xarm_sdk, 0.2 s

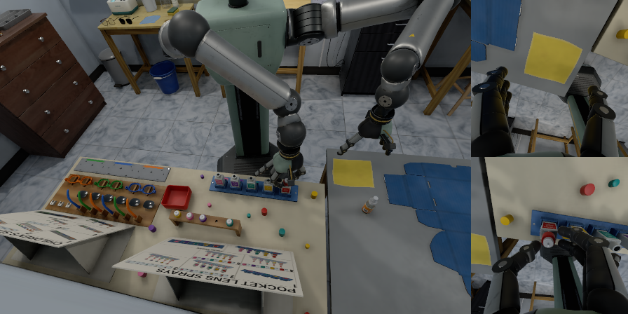R 497 120 859, 0 0 -100, 3 -100 0, 27, tips 0 -23 145, 23 22 146, 0 22 146, -23 101 131. L 419 393 890, -1 0 -100, 4 -100 0, 126, tips 0 76 145, 23 -74 147, 0 -74 147, -23 -74 147. Base. Camera 916 24 1557, -60 -9 -79, 1 99 -12
right.set_servo_cartesian([496.9, 120.3, 859.1, 179.9, 0.1, 1.6])
right.set_gripper_position(185)
right.move_thumb(0.0, -23.3, 144.7)
right.move_index(23.0, 22.2, 146.1)
right.move_middle(0.0, 21.7, 146.3)
right.move_ring(-23.0, 100.7, 131.0)
left.set_servo_cartesian([418.6, 392.9, 889.9, -179.8, 0.3, 2.6])
left.set_gripper_position(850)
left.move_thumb(0.0, 75.7, 144.9)
left.move_index(23.0, -74.0, 146.6)
left.move_middle(0.0, -74.0, 146.6)
left.move_ring(-23.0, -74.0, 146.6)
base.move(0.0, 0.0, 0.0)

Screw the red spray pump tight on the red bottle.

right.set_servo_cartesian([498.3, 116.8, 859.2, 179.9, 0.2, 29.6])
right.set_gripper_position(145)
right.move_thumb(0.0, -19.3, 144.7)
right.move_index(23.0, 18.2, 146.1)
right.move_middle(0.0, 17.7, 146.2)
right.move_ring(-23.0, 102.7, 129.1)
left.set_servo_cartesian([418.5, 393.0, 889.8, -179.8, 0.3, 2.6])
base.move(-0.1, 0.0, 0.0)
